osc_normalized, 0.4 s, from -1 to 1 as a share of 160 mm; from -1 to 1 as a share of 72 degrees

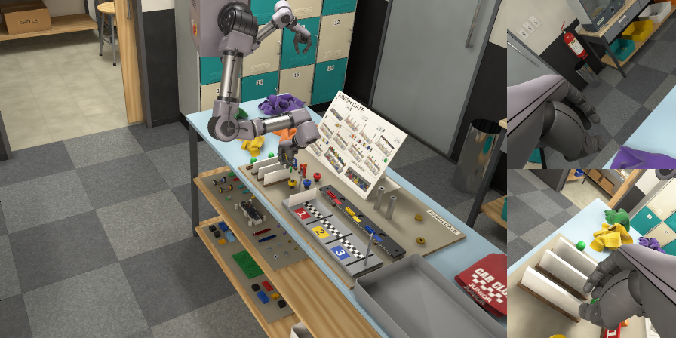R 230 -276 96, 0 0 -100, -26 96 0, 15, tips 15 32 124, 22 62 125, 5 62 125, -11 40 66, -27 38 60. L 479 329 325, 0 0 -100, -100 0 0, 17, tips 15 -31 124, 22 -62 126, 5 -63 125, -11 -40 66, -27 -38 59. Base. Camera -346 -1838 1203, 23 79 -57, 97 -24 4

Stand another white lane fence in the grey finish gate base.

[-0.004, 0.000, -0.180, -0.004, 0.005, 0.000, 0.69, 0.000, 0.000, 0.000, 0.000, 0.000, 0.000, 0.000, 0.000, 0.000, 0.000, 0.000, 0.000, 0.000, 0.000, 0.000, 0.000, 0.000, 0.000, 0.000, 0.000, 0.000, 0.64, 0.000, 0.000, 0.000, 0.000, 0.000, 0.000, 0.000, 0.000, 0.000, 0.000, 0.000, 0.000, 0.000, 0.000, 0.000, 0.000, 0.000, 0.000]
